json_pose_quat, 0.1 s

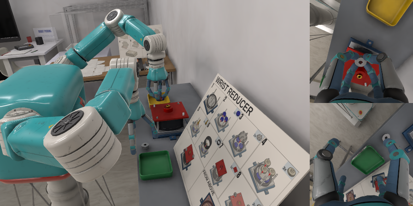R 337 -210 110, -1 1 -100, 100 -4 -1, 121, tips 0 -67 123, 67 0 123, 0 67 123, -67 0 124. L 452 66 115, 0 0 -100, 33 94 0, 20, tips 0 14 122, 16 0 122, 0 -19 123, -16 0 122. Base. Camera 363 -820 510, 7 90 -43, 99 -11 -8
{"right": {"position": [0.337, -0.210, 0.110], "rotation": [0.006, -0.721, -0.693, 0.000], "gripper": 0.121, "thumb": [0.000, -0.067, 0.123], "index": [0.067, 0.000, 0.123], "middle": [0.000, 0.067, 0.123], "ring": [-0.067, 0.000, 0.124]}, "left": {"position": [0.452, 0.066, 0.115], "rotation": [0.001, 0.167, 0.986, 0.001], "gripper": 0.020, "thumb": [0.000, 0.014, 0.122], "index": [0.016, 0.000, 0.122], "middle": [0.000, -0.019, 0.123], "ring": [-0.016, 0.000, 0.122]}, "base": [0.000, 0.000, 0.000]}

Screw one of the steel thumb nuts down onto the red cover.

{"left": {"position": [0.433, 0.053, 0.114], "rotation": [0.000, 0.046, 0.999, 0.001], "gripper": 0.005, "thumb": [0.000, -0.015, 0.100], "index": [-0.023, 0.000, 0.086], "middle": [0.000, 0.023, 0.084], "ring": [0.024, 0.000, 0.085]}}
